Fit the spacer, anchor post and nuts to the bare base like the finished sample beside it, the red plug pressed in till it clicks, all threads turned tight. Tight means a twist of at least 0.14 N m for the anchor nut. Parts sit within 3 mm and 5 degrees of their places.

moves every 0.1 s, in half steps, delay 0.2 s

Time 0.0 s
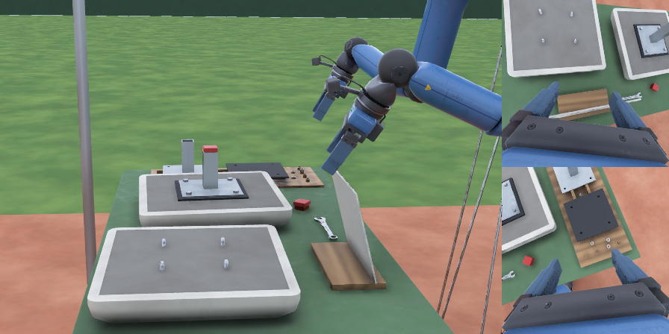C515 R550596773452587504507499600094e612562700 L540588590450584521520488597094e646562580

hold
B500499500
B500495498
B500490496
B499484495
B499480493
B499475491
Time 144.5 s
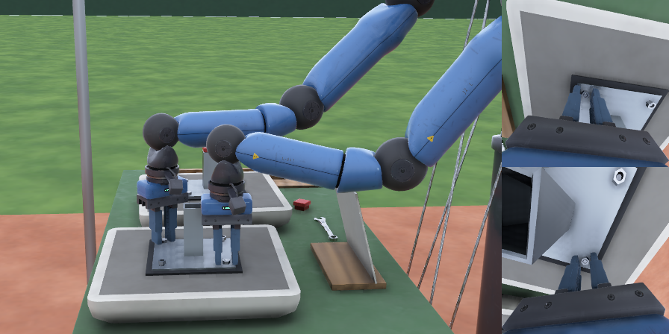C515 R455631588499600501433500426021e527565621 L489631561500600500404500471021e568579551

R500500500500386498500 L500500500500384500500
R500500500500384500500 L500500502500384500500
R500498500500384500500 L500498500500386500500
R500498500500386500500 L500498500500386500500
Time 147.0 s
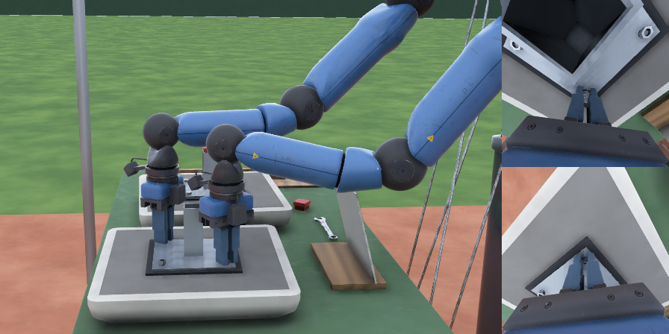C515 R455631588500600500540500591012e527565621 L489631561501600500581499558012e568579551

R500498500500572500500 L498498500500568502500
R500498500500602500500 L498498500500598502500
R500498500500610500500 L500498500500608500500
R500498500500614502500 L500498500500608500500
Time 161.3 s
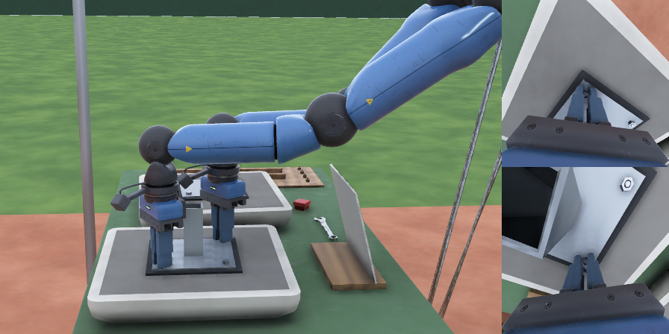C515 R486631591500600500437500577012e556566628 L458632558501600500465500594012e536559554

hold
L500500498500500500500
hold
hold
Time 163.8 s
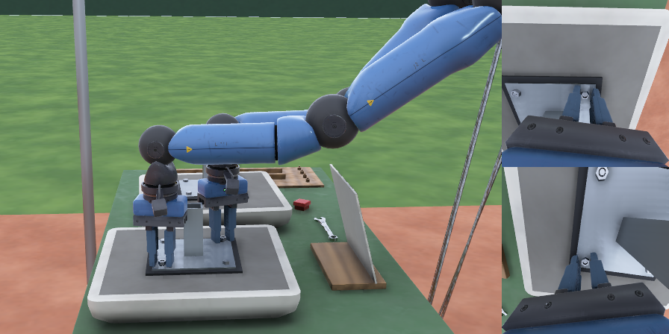C515 R485632592500600500422500438021e557566628 L458632557500600500401500485021e536559554

R502500500500386498500 L502500502498386500500
R502498500500386498500 L502498502500386500500
R500498500500386500500 L500498500500386500500
R500498500500386500500 L500500500500386500500
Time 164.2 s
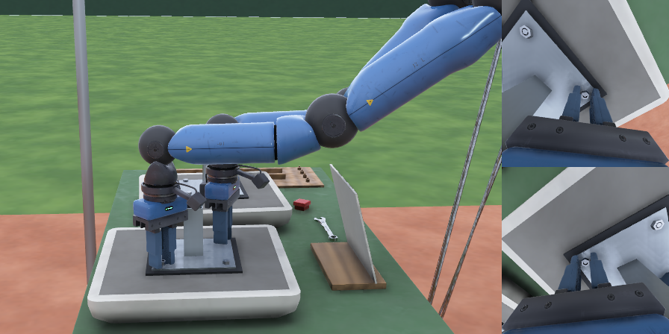C515 R486632592500600500497500400021e556566628 L458632558500600500448500415021e537560554

R500500500500384500500 L500498500500384500500
R500500500500384500500 L500498500500384500500
R500500502500386500500 L500498500500386500500
R502498500500386500500 L502500500500386500500
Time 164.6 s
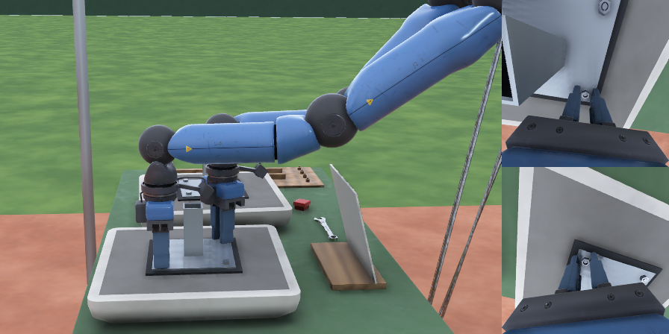C515 R485632592500600500575500434021e556566628 L458632557500600500532500405021e536559554

R502498500500386500500 L502500500500384500500
R500498500500386500500 L500500500500384500500
R500500500500384500500 L500498500500386500500
R500500500500384500500 L500498500500386500500
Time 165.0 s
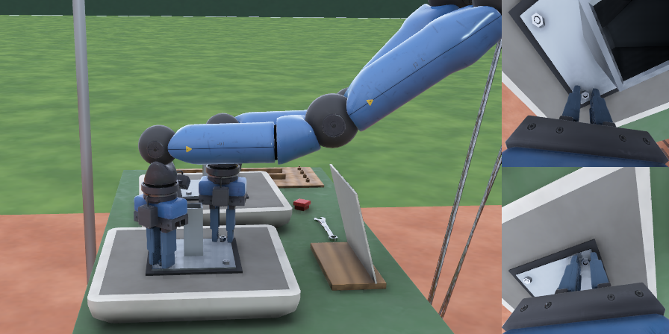C515 R486632592500600500599500514021e557566628 L458632557500600500593500464021e536559554

R500500500500386500500 L500500500500386500500
R500498500500386500500 L500500500500386500500
R500498500500412500500 L502498500500412500500
R500498500500458500500 L502498500500458500500
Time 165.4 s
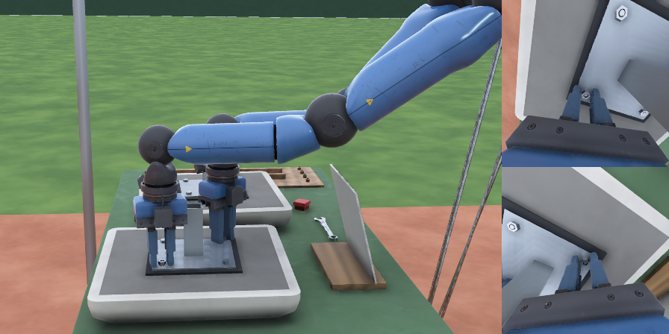C515 R485632592500600500553500585021e556566628 L458632557500600500588499548021e536559554

L500500500500488500500
hold
R502500500500500500500
hold
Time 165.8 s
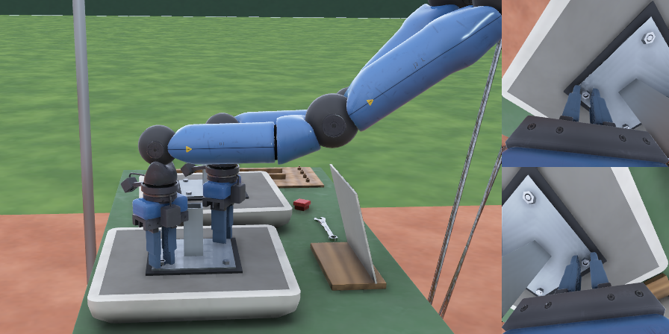C515 R485632592500600500536500593021e556566628 L458632557500600501577499564021e536559554

hold
R500500502500500500479 L502498500500500500479
hold
R500498500
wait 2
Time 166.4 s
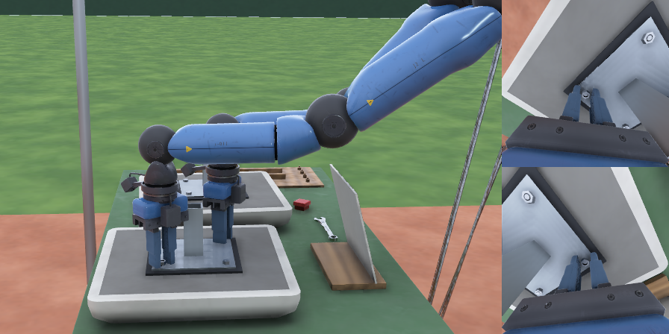C515 R486632592500600500535500594021e556566628 L458631557500600501577499564017e537560554

hold
R500500500500526500500 L498500500498526500500
R500500500500572500500 L498500500500574500500
R500500500500604500500 L498500500500604500500
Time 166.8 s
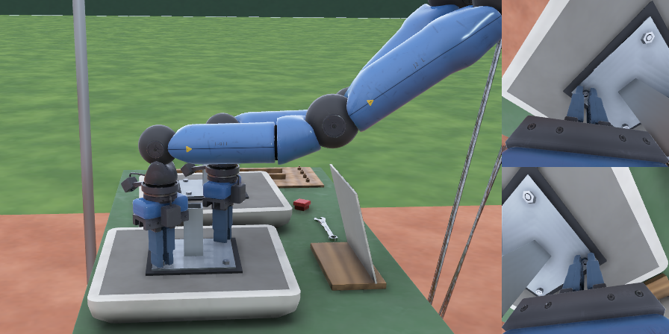C515 R485632592500600500538500593012e556566628 L458631557501600500579499562012e536559554

R500500500500614500500 L500500500500614502500
R500500500500614500500 L500500500500616502500
R500500500500614500500 L500500500500614500500
R500500500500616500500 L500500500500614500500
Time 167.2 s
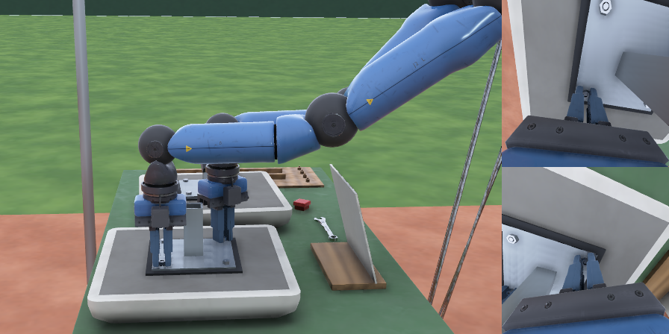C515 R486632592500600500592500540012e556566628 L458632557500600500599500489012e537560554

R500500500500616500500 L500500500500616500500
R500500500500614500500 L500500500500614500500
R500500500500614500500 L500500500500614500500
R500500500500616500500 L500500500500616500500
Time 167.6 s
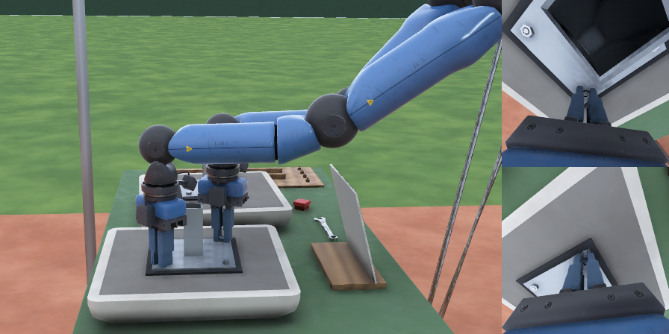C515 R486632592500600500590500456012e556566628 L458632557500600500556500417012e537560554

R500500500500616500500 L502500500500616500500
R498500500500614500500 L502500500500614500500
R498500500500614500500 L502500500500614500500
R498500502500614500500 L502500500500614500500
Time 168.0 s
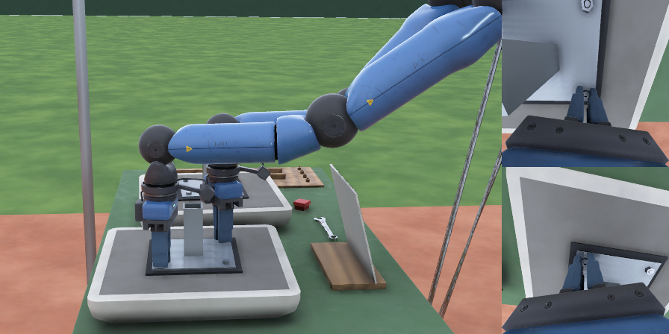C515 R486632592500600500523500403012e557566628 L458632558500600500472500404012e537560554

R498500502502616500500 L502500498500616498500
R498500502502616500500 L500500498500614498500
R498500502500614500500 L500500498500614500500
R498500502500614500500 L500500498500614500500
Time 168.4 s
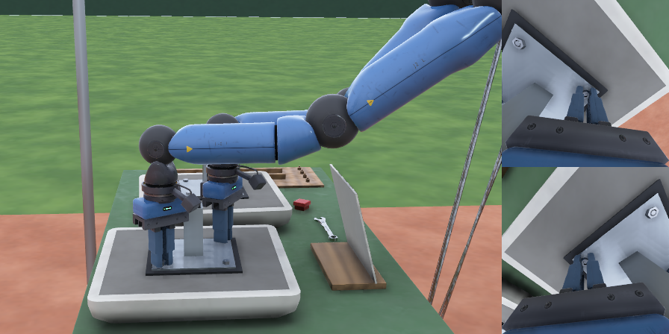C515 R486632591500600500441500420012e556566628 L458632558500600500408500460012e536559554

R500500502502616500500 L500500498500614500500
R500500502502616500500 L500500498500616500500
R500500502502614500500 L500500498500616500500
R500500502502614500500 L500500498500614500500
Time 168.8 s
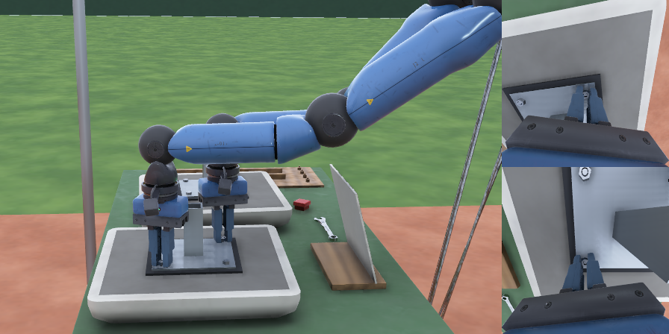C515 R486632591500600500400500494012e556566628 L458632558500600500410500544012e536559554

R500500502502614500500 L500500498500614500500
R500500502502590500500 L498500498500590500500
R500500502502544500500 L498500498502542500500
L498500498500510500500
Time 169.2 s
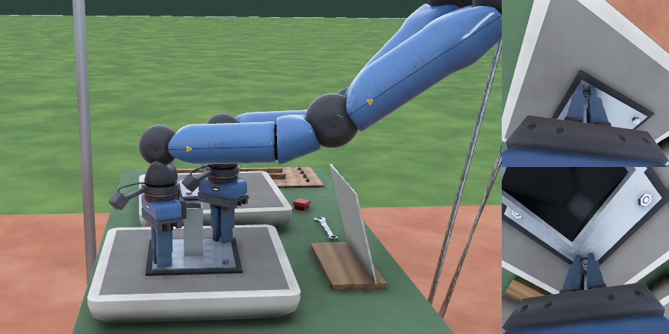C515 R485632591500600500429500570012e556566628 L458632558501600500474501596012e536559554

hold
hold
R500500502500498500510 L498500498500498502510
R500500502500498500509 L498500498500498502509
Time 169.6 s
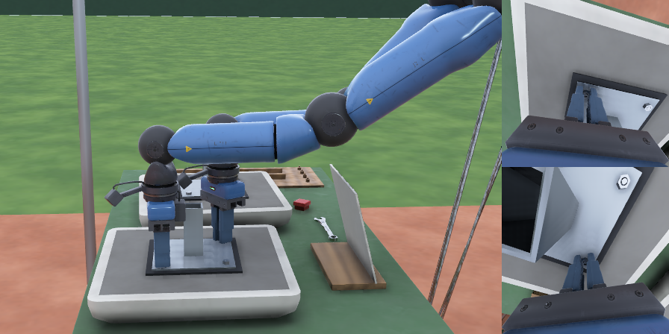C515 R485632591500600500437500578012e556566628 L458632558501600500484500599012e536559554

hold
hold
hold
hold
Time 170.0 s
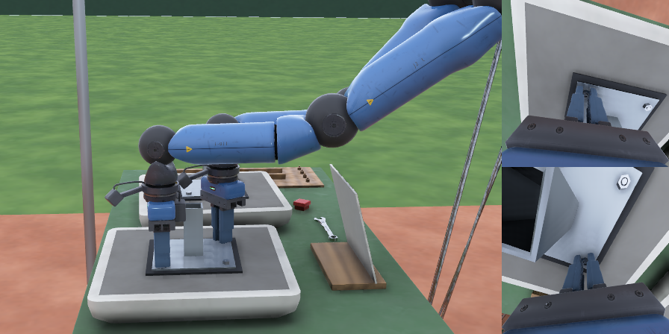C515 R486632592500600500437500578021e556566628 L458632558501600500484500599012e536559554

hold
hold
R502498500500474500500 L502498500500474500500
R502498500500428500500 L502498502500428500500
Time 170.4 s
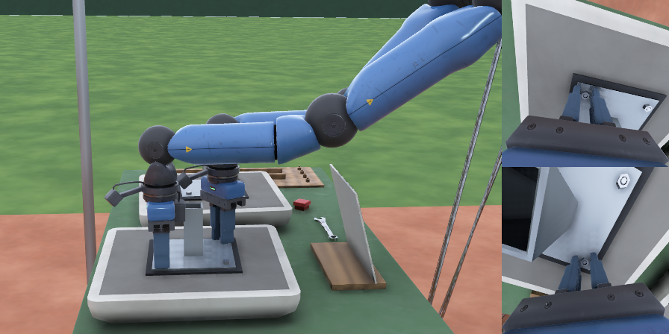C515 R485632592500600500437500578021e556566628 L458632557500600500484500599021e536559554

R500500500500396500500 L500498502500396500500
R500500500500386500500 L500500500500386500500
R500498500500386500500 L500500500500386500500
R500498500500386500500 L500500500500386500500
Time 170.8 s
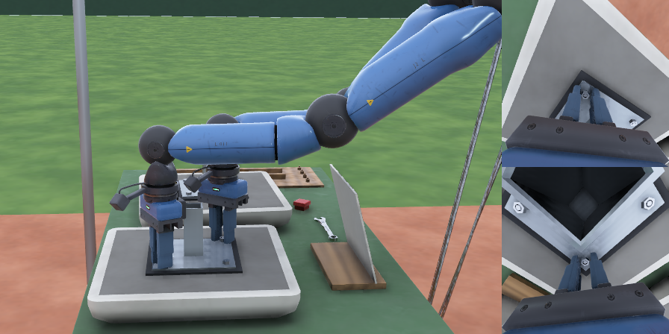C515 R485632592500600500405500530021e556566628 L458632558500600500433500574021e537560554

R500500500500386500500 L500498500500384498500
R502500500500386500500 L502498500500384498500
R502498500500384500500 L502498500498386500500
R500498500500384500500 L502500500498386500500
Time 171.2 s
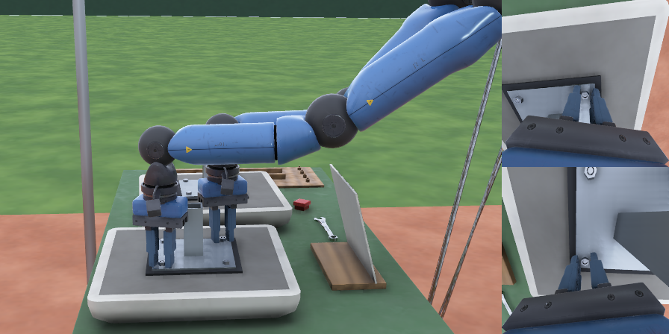C515 R485632592500600500415500447021e557566628 L458632557501600500400501496021e536559554

R500500500500386498500 L500500500500386500500
R500500500500386498500 L500498500500384500500
R500498500500386500500 L500498500500384500500
R500498502500386500500 L500500502500386500500
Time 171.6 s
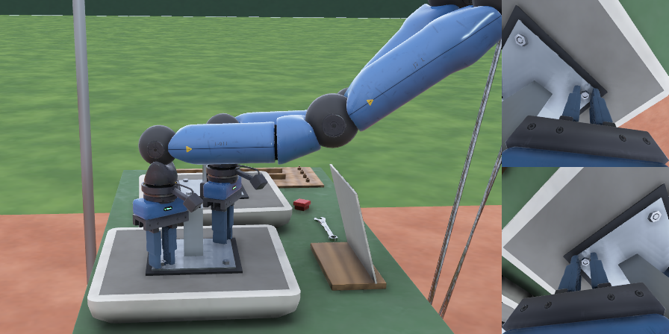C515 R486632592500600500486500401021e556566628 L458632557500600500439500421021e536559554

R502500502500384500500 L500500500500386500500
R500500500500384500500 L500498500500386500500
R500500500500386500500 L500498500500384500500
R500498500500386500500 L502498500500386500500
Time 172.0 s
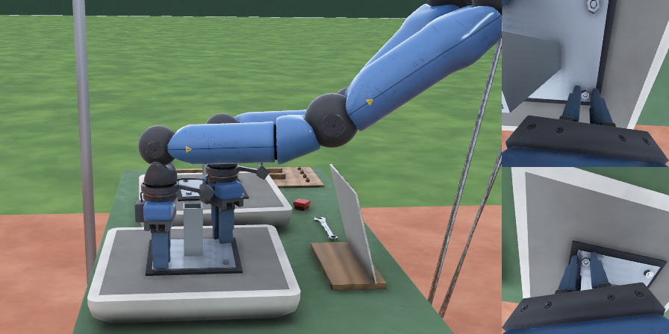C515 R486632592500600500567500426021e556566628 L458632557500600500521500402021e536559554

R502498500500386500500 L502500500500386500500
R500498500500384500500 L500500500500384500500
R500500500500384500500 L500498500500384500500
R500500500500386500500 L500498500500386500500
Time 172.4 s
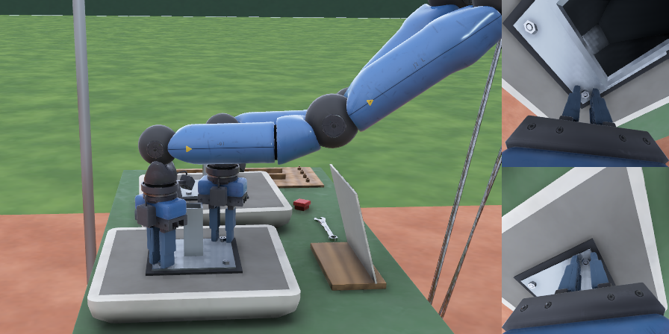C515 R486632592500600500600500503021e557566628 L458632557500600500589500454021e536559554

R502498500500386500500 L500500500500386500500
R502498500500384500500 L500498500500386500500
R500500500500410500500 L502498500500412500500
R500500500500458500500 L502500500500458500500
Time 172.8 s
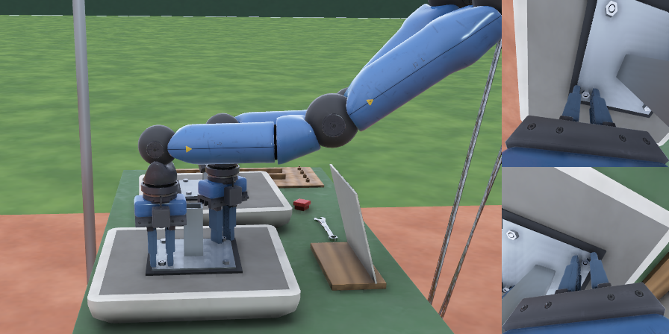C515 R486631592500600500561500579021e557566628 L458632557500600500593500538021e536560554

L500500500500488500500
hold
hold
R500500500500500500479 L500500502498502500479
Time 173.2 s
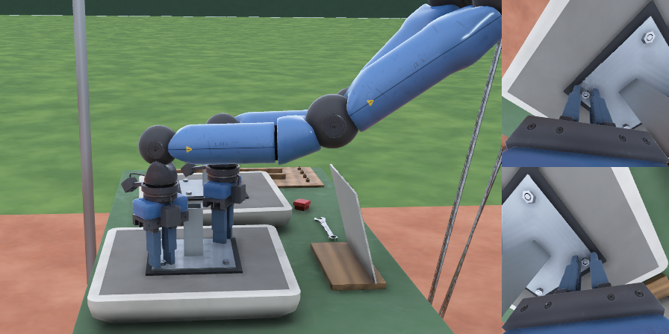C515 R486632592500600500535500594021e557566628 L458632557500600501577499564021e537560554

hold
L502498500500500500500
hold
hold
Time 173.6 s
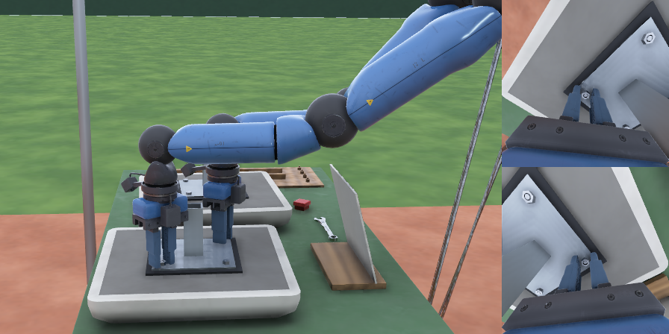C515 R485632592500600500535500594021e556566628 L458632558500600500577500563021e537560554

hold
R500498502500526500500 L500500500500526500500
R500498502500572500500 L500500500500572500500
R500498500500604500500 L500500500500604500500
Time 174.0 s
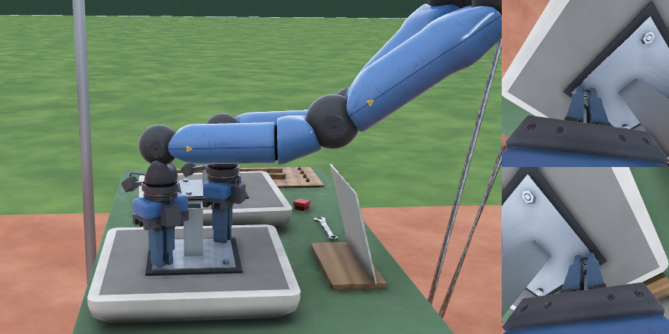C515 R485632592500600500538500593012e556566628 L458631558500600500579500561012e537560554

R500498500500614500500 L500500500500614500500
R500498500500616500500 L500500500500614500500
R500498500500616500500 L500500500500614500500
R500498500500614500500 L500500500500614500500
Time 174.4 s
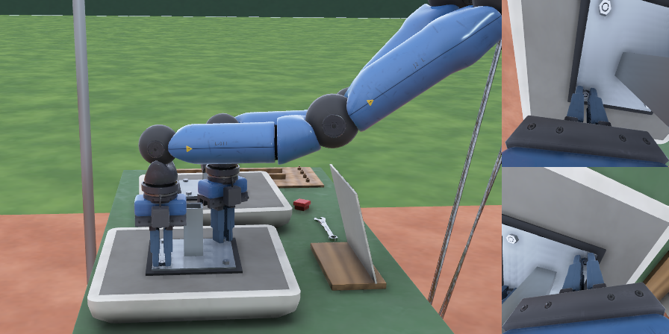C515 R485632592500600500592500540012e557566628 L458631558500600500599500489012e537560554

R500498500500614500500 L500500500500616500500
R500498500500614500500 L500500500500616500500
R500498500500614500500 L500500500500614500500
R500498500500616500500 L500500500500614500500
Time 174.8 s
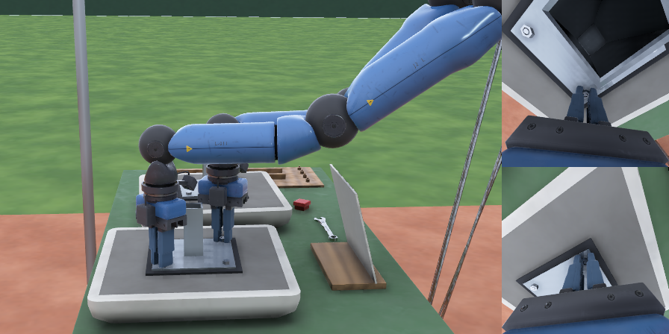C515 R486632592500600500590500456012e557566628 L458632558500600500556500417012e537560554

R500498500500616500500 L500500500500614500500
R498498500500616500500 L500500500500616500500
R498498500500614500500 L500500500500616500500
R498498500500614500500 L500500500500614500500
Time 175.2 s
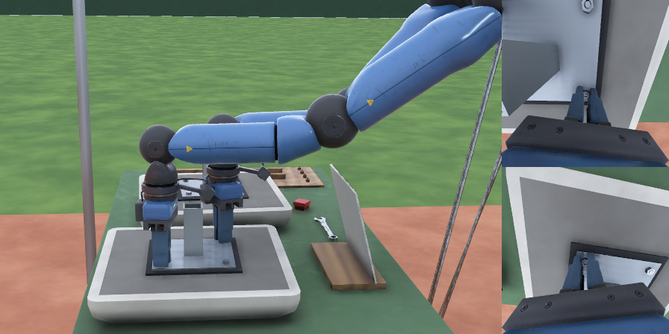C515 R486632592500600500523500403012e557566628 L458632558500600500472500404012e537560554

R498498500500614500500 L500500500500614500500
R498498502500614500500 L500500500500614500500
R498498502500616500500 L500500500500616500500
R498498502500616500500 L500500498500616500500
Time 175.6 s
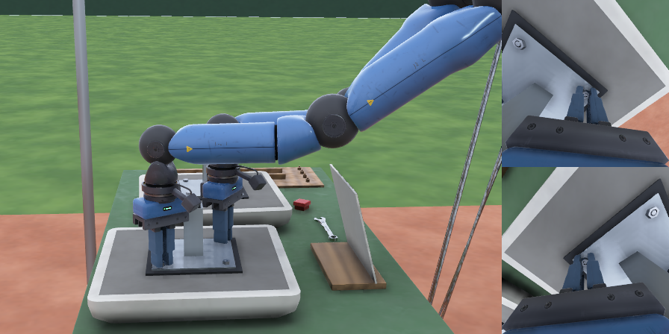C515 R486632591500600500441500419012e557566628 L458632558500600500409500459012e537560554

R498498502500614500500 L500500498500614500500
R500498502502614500500 L500500498500614500500
R500498502502616500500 L500500498500614500500
R500498502500616500500 L500500500500614500500
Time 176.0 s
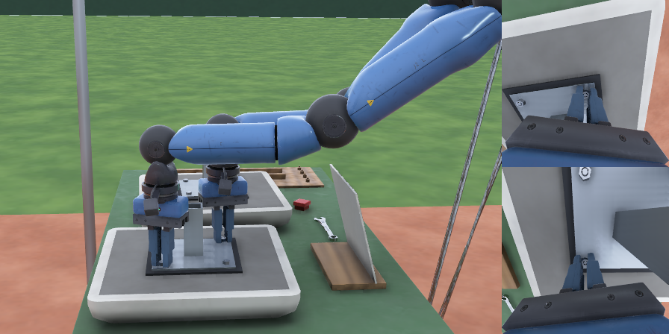C515 R486632591500600500400500493012e556566628 L458632558500600500410500544012e537560554

R500498502500614500500 L500500500500614500500
R500498502502588500500 L500500500500590500500
R500498502502542500500 L500500500500544500500
hold
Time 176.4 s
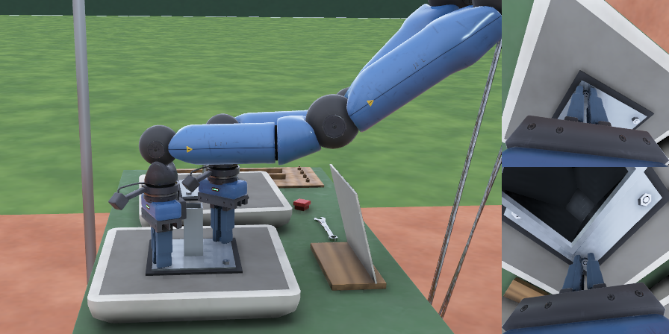C515 R485632591500600500429500570012e556566628 L458632558500600500473500596012e537560554

R500498502500502500500
hold
hold
R500498502500498500510 L500500498500500500510
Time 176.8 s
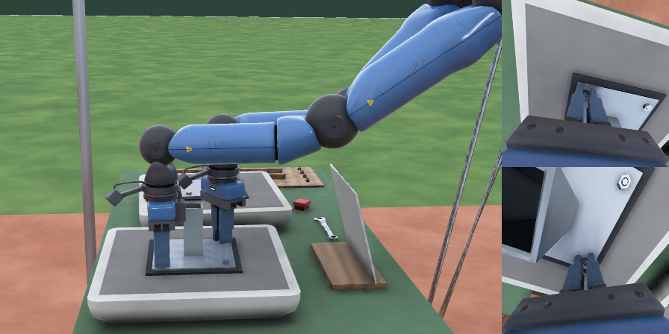C515 R485632591500600500437500578012e556566628 L458632558500600500484500599012e537560554

R500498502500498500509 L500500498500500500509
hold
hold
R502500500500474500500 L500500502500474500500
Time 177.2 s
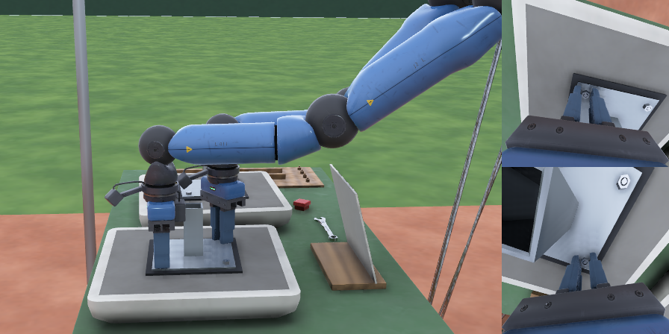C515 R485632592500600500437500578022e556566628 L458632557500600500484500599021e537560554

R502500500500428500500 L500498502500430500500
R502500500500396500500 L500498500500400500500
R500500500500386500500 L502498500500392500500
R500500500500386500500 L502500500500390500500
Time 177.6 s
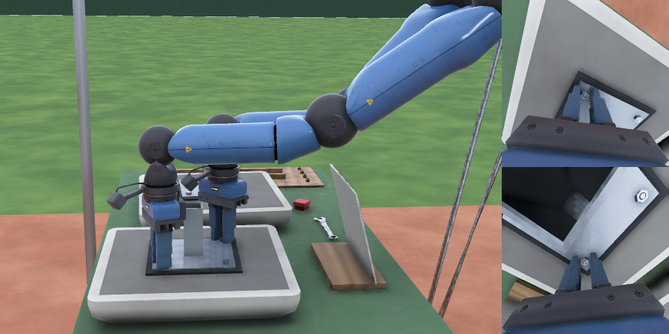C515 R485632592500600500409500541021e557566628 L458632557500600500443500582021e537560554

R500498500500386500500 L500500500500390498500
R502498500500384500500 L500498500500390498500
R500500500500384500500 L500498500500390500500
R500500500500386500500 L502500500498390500500
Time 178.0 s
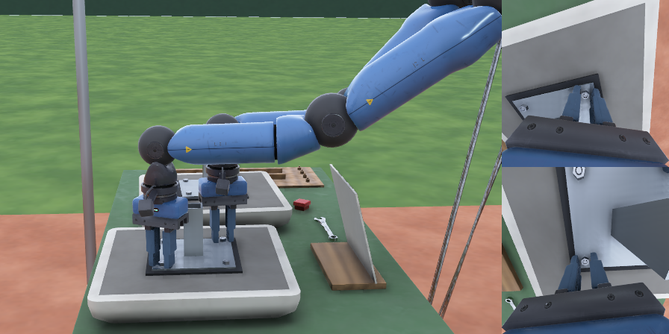C515 R485632592500600500410500456021e557566628 L458632557501600500401501513021e536559554

R500498500500386500500 L500498500498390500500
R502498500500384500500 L500498502500390500500
R502498500500384500500 L500498500500390500500
R500500500500386500500 L502500500500390500500
